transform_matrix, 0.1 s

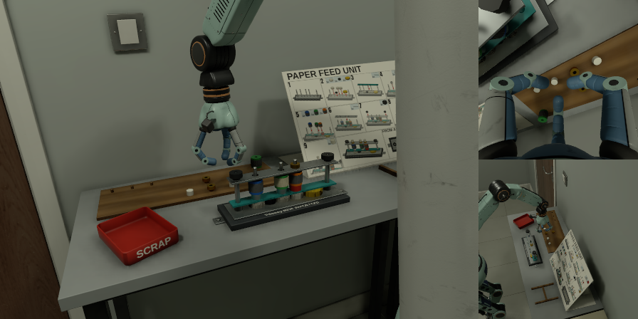R 520 157 84, 0 -1 -100, 88 47 0, 31, tips 0 -24 133, 20 11 133, -20 12 132. Base. Camera -199 371 357, 89 -31 -34, -36 -93 -7
matrix: -0.470 0.883 0.005 0.520 0.883 0.470 -0.007 0.157 -0.008 0.001 -1.000 0.084; gripper: 0.031; thumb: 0.000 -0.024 0.133; index: 0.020 0.011 0.133; middle: -0.020 0.012 0.132
base: 0.000 0.000 0.000

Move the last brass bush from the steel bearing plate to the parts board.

matrix: -0.623 0.782 -0.002 0.489 0.782 0.623 -0.010 0.125 -0.006 -0.007 -1.000 0.103; middle: -0.020 0.012 0.133
